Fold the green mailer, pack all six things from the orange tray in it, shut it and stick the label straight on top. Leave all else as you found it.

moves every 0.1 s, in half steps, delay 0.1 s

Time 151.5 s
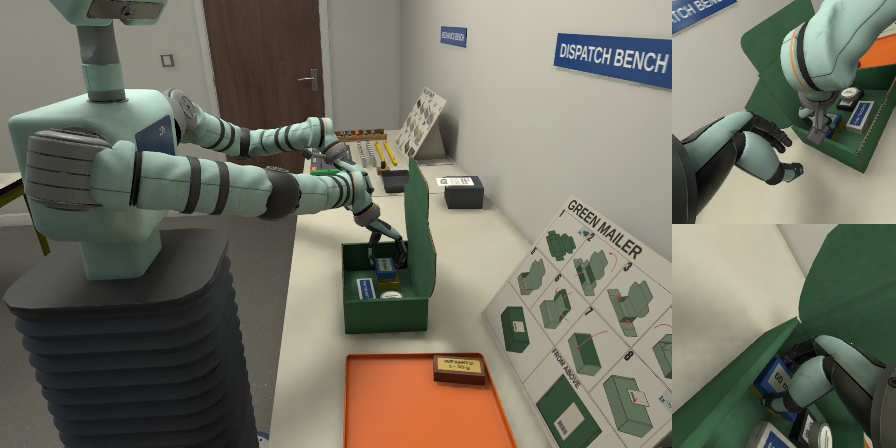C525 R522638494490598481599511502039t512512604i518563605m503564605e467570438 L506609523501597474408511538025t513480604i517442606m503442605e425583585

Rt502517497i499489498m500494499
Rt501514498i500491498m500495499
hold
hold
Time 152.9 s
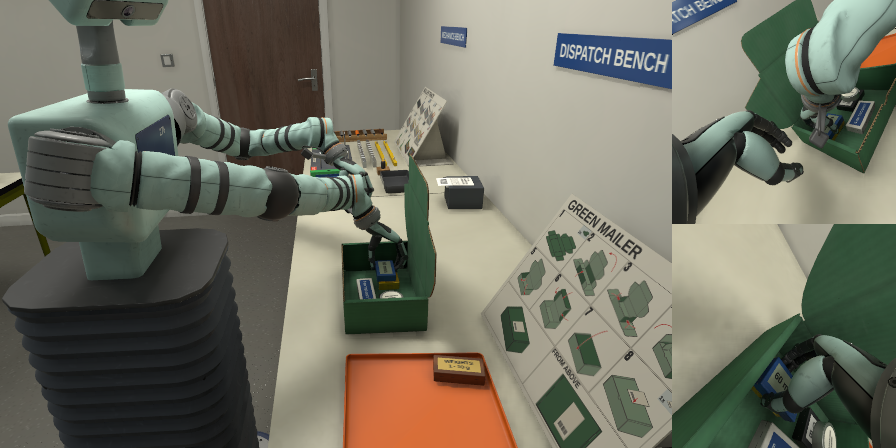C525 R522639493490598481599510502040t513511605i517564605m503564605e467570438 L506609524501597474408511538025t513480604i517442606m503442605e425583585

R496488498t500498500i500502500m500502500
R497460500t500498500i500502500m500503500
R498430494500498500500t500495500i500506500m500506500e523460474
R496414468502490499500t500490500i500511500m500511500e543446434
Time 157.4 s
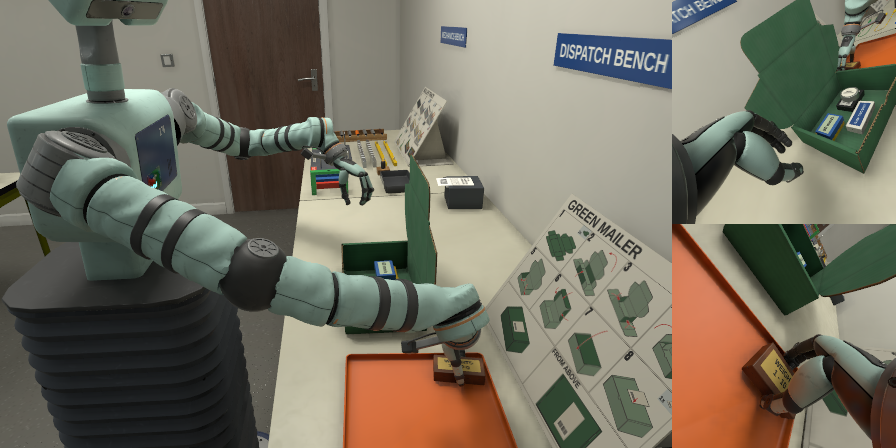C525 R545644410519598493513504599044t513510605i518567605m503567605e469575378 L506609523501597474408511538025t513480604i517442606m503442605e425583585

Rt500499500i500495500m500499500
Rt500504500i500498500m500499500
Rt501512499i500494499m500497499
Rt501520497i500490498m500494498
Rt501520496i500488498m500493498
Rt501520496i500487498m501492498
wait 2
R497468500
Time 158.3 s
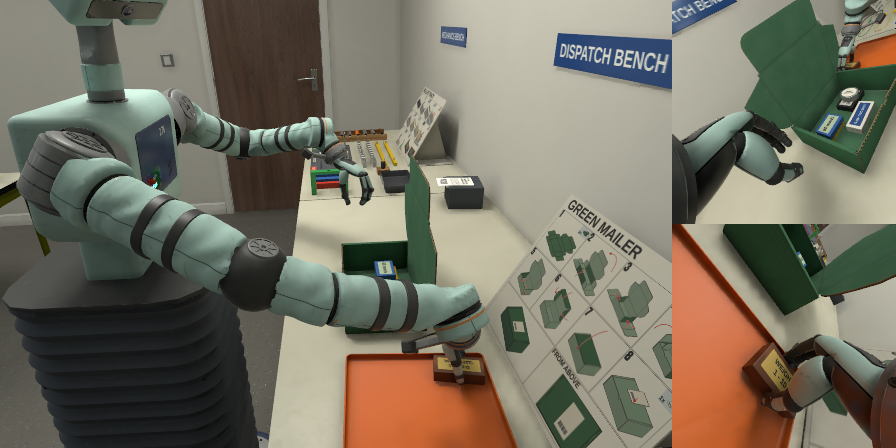C525 R545644410519598493513504599040t513513605i518565605m504565605e469575378 L506609523501597474408511538025t513480604i517442606m503442605e425583585

R494440502500504500500
R473424518499518498500
R449424535499534498500
R428440548502544499500e484418437
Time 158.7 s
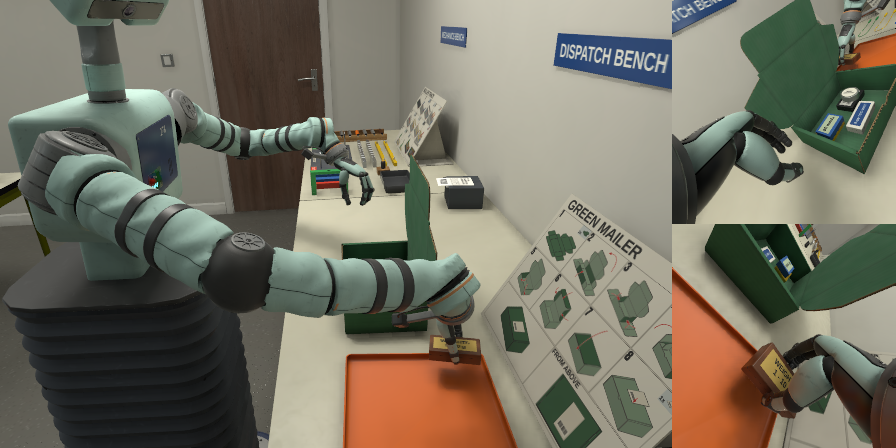C525 R542632412519598490523506597040t513513605i518565605m504565605e467569369 L506609523501597474408511538025t513480604i517442606m503442605e425583585

R418458558503548500500e492416463
R414468562502550503500e493446481
R418470564502552503500e493492491
R428472571504554502500
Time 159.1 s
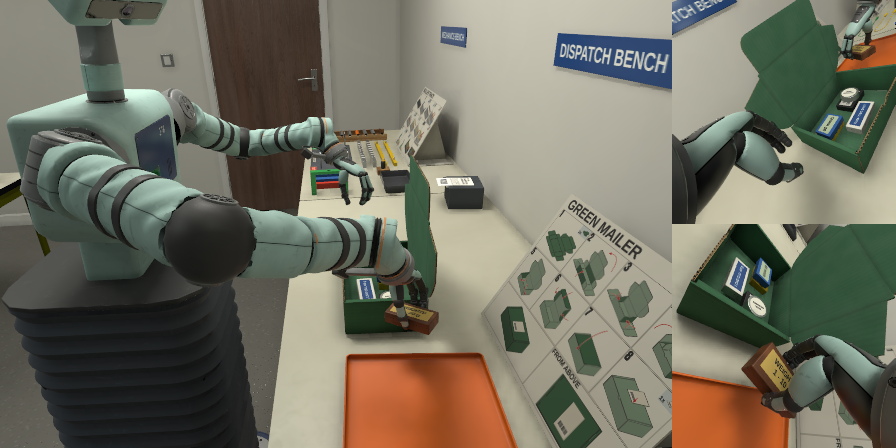C525 R525624424514598483557506582040t513513605i518565605m504565605e464553358 L506608523501597474408511538025t513480604i517442606m503442605e425583585

R440478586503558500500
R457482601500562500500
R474490614500560500500
R483496619500556500500
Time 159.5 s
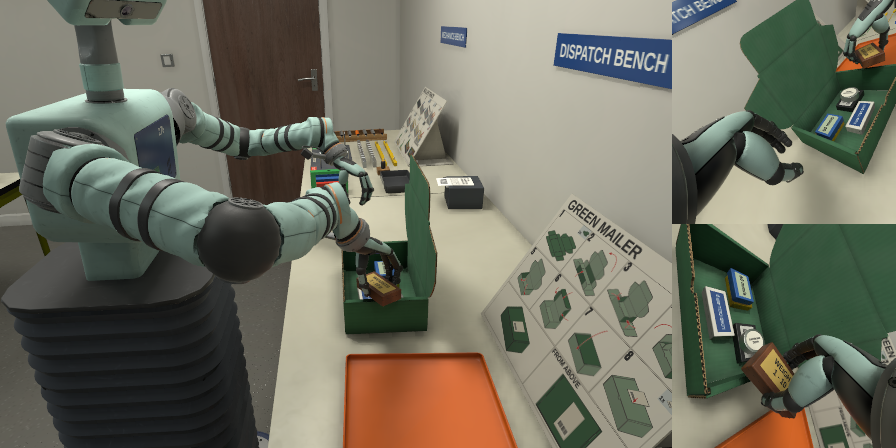C525 R513620443507598480586504550040t513513605i518565605m504565605e469557367 L506608523501597474408511538025t513480604i517442606m503442605e425583585

R485498618500556500500e545512650
R485510608500552500500e528510648
R487536591500544500500
R489556564500530500500t502520496m499492498
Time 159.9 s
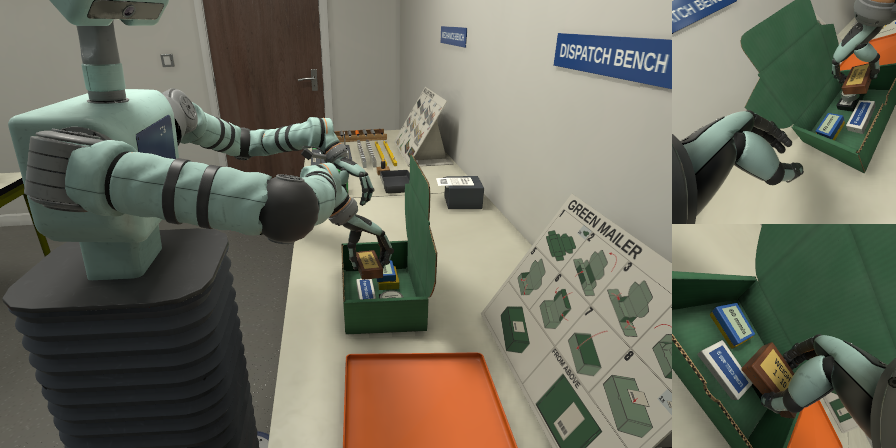C525 R510622468499598479599504513040t513513605i518565605m504565605e478561397 L506609524501597474408511538025t513480604i517442606m503442605e425583585

R492560529500514500500
R496554505
R499546496
R498530497
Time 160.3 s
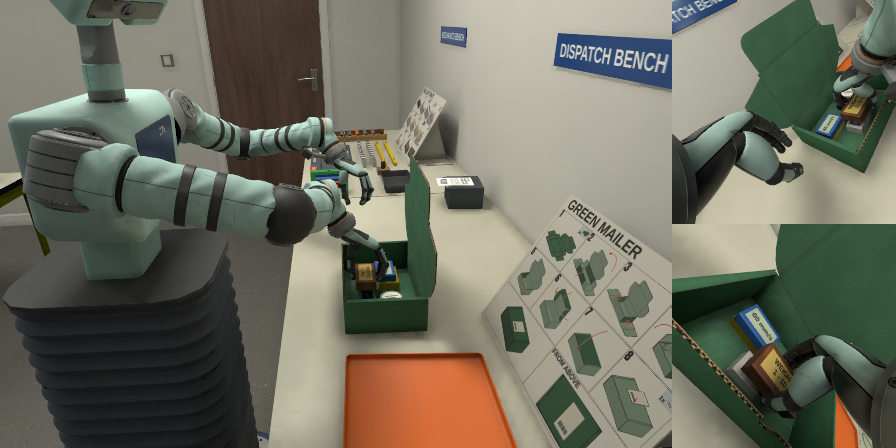C525 R509635474496598479600504503040t513513605i518565605m503565605e476569411 L506609524501597474408511538025t513480604i517442606m503442605e425583585

R497512500
hold
hold
R498496497
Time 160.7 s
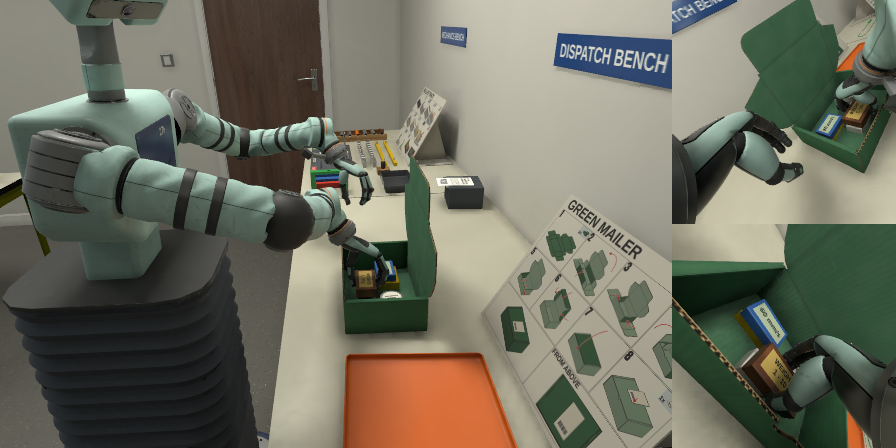C525 R509638474496598479600504503040t513513605i518565605m503565605e475571411 L506609524501597474408511538025t513480604i517442606m503442605e425583585

Rt501511498i499493499m500495499
Rt500501500i500499500m500499500
R499494498t500499500i500501500m500501500
R499492498t500499500i500502500m500502500
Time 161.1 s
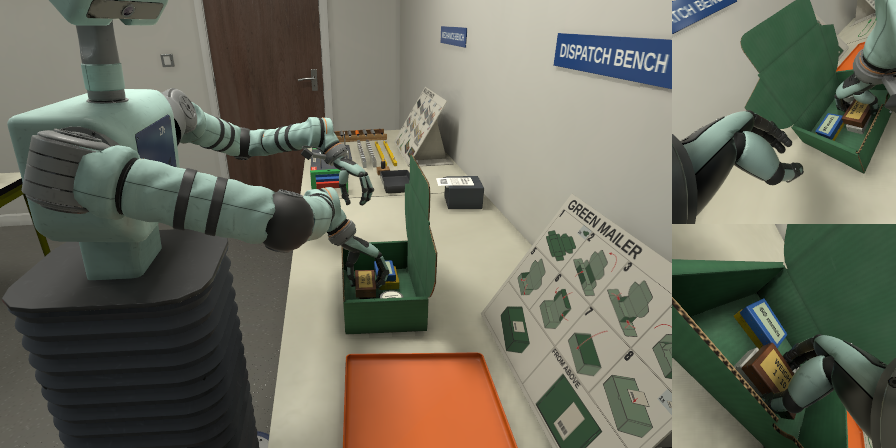C525 R509638474496598480600504503042t513511605i518566605m503565605e475571411 L506609524501597474408511538025t513480604i517442606m503442605e425583585

R498478497t500499500i500502500m500503500 L497502492493496501500
R498448497t500498500i500503500m500503500 L496514478476490501500
R498418497501500494500t500492500i500507500m500508500 L496524465460484503500
R496396495502500486500t500488500i500512500m500512500e518440484 L494530459451480502500
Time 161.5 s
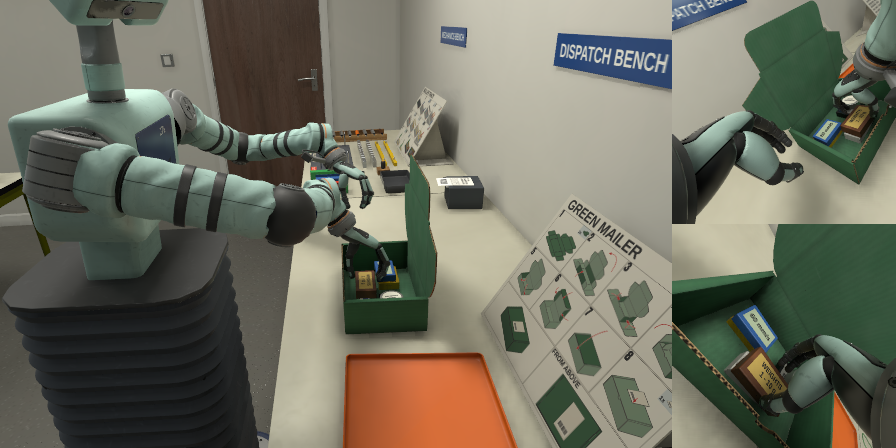C525 R509630474497598480600503503046t513509605i518568606m503568605e476569410 L506611520501593462406514532025t513480604i517442606m503442605e423586584

R494384492505498471500t500486500i500514500m501514500 L493534455447478503500
R491380489509496453500 L493534455447478503500
R491380485512494440500 L494532456450480504500e456570440
R492382483513494435500t500499500 L494528459457482503500
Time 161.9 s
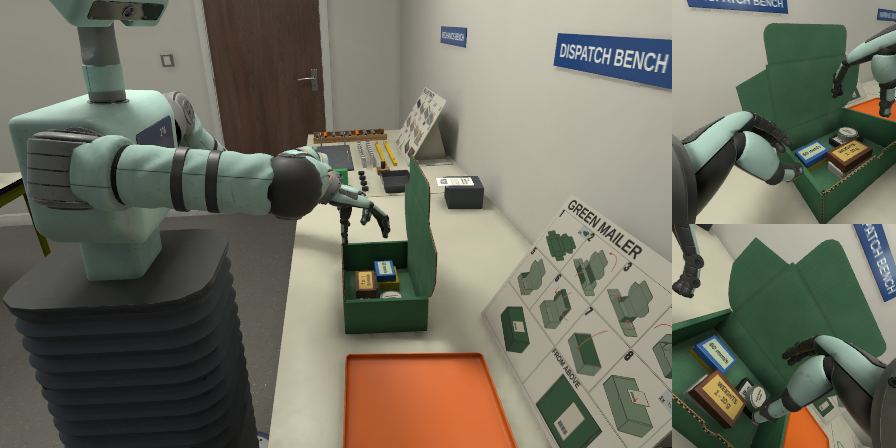C525 R509606473525596486597476505075t513495605i518583606m504583606e479555405 L505618510508571430402520510025t513480604i517442606m503442605e414602576

R503392485513494432500 L494522469468486502500
R525406486513494429500 L496510485483492501500
R540426487511494433500e497516477
R549448488510496441500e496530475
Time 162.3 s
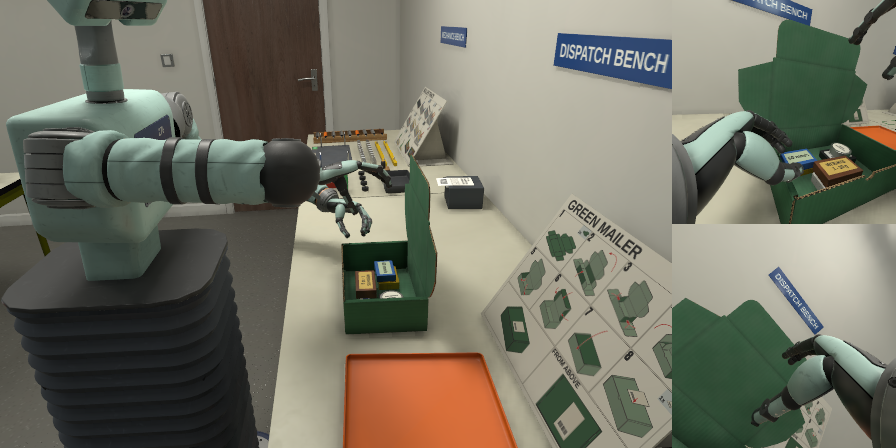C525 R513583470569572498572431504076t513495605i518584606m504583605e480549399 L504622505513556418402519497025t513480604i517442606m503442605e408611566

R541470491508496458500e496522485
R521486494e498510494
Re499504498
R496496498500500497500
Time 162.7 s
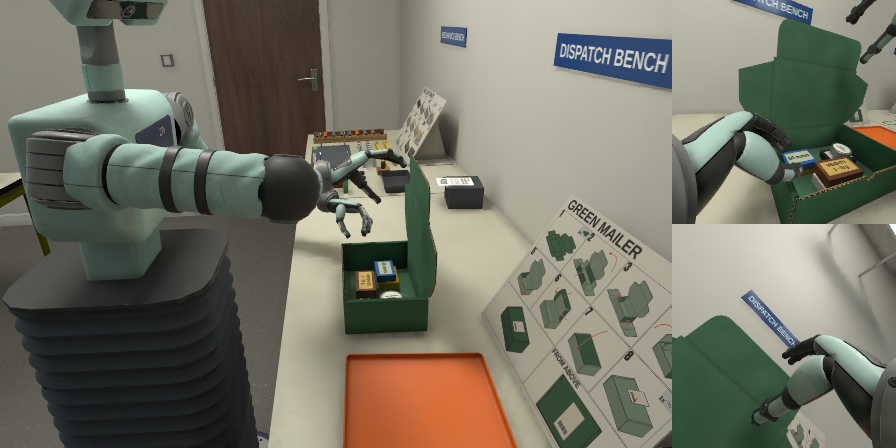C525 R521577469584554502554416502076t513495605i518584606m504583605e479553396 L505622505513556418402519497025t513480604i517442606m503442605e408611566

hold
R499498498
hold
hold
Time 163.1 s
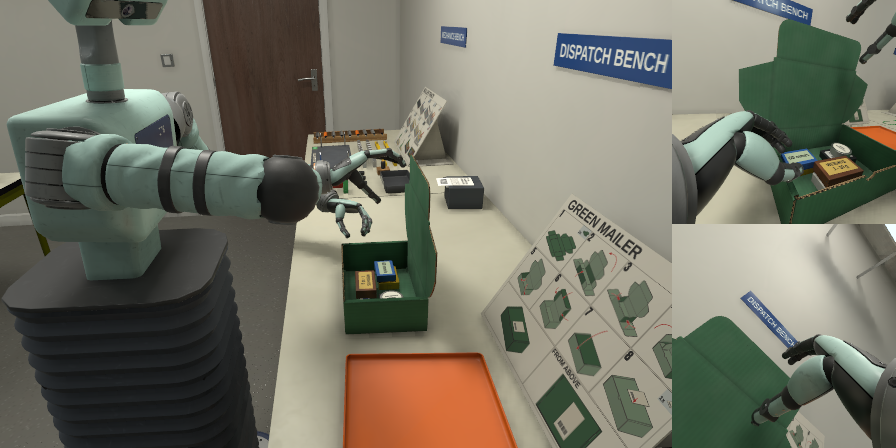C525 R521577469584554502553416502076t513495605i518584606m504583605e479553396 L505622505513556418402519497025t513480604i517442606m503442605e408611566

R499498496 L499496496
hold
hold
hold
R523496497500502503500 L503512498500502500500
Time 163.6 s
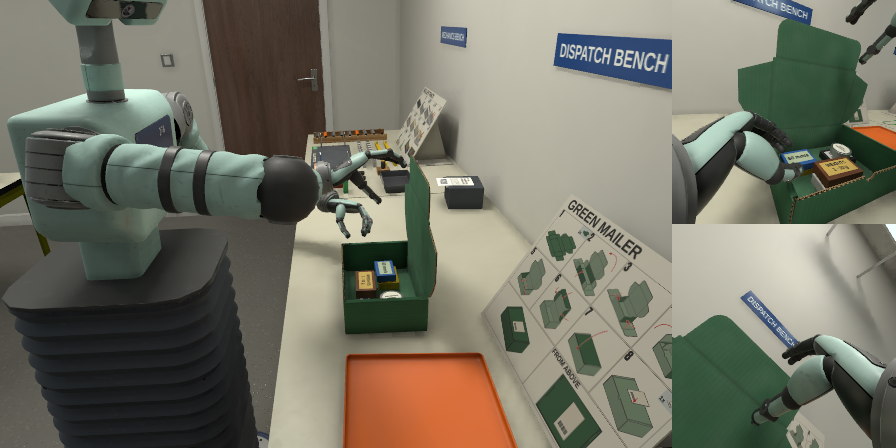C525 R521577469584554502553416502076t513495605i518584606m504583605e479553395 L505622504513556418402519497025t513480604i517442606m503442605e408611566

R548494496501502504500e503470508 L509526498500504500500
R559498498501502504500e504466512 L509526498
R562502498500502503500e503474513 L502520499
R556512497500502500500e502490516 L497510500
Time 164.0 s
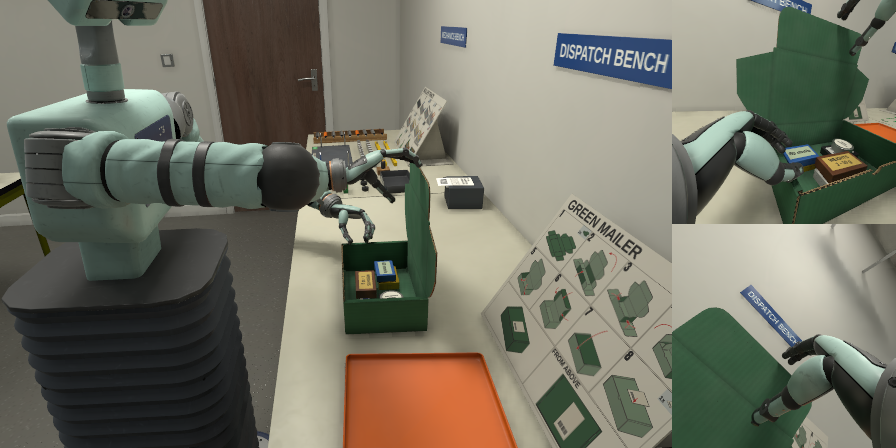C525 R530577469583555501555417501076t513495605i518584606m504583605e479549397 L506626504512556418402519499025t513480604i517442606m503442605e410611565

R545524496502500496500e501504514 L496506498503500500500
R524532499500498490500 Lt499501500
R503532500498500484500e496546505
R472524499500500474500e491576495
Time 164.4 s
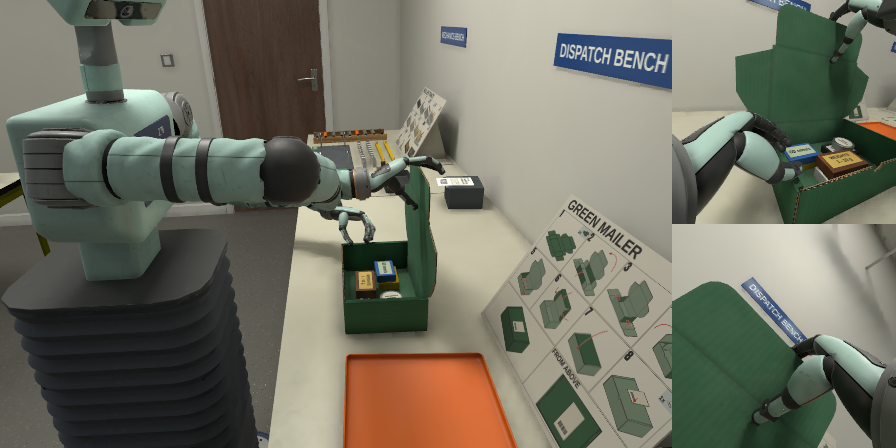C525 R540582469585552501552415501076t513495605i518584606m504583605e480549400 L506627504512556418402520499025t514479604i517442606m504441605e409611565

R443518498500500467500e485592487 Lt498502501
R430522498499500460500e476604488 Lm498501501
R428528498500500457500t500507501i500498501m500498500e467606493
R433532499501500459500e464592500 Lt497502500m498502501
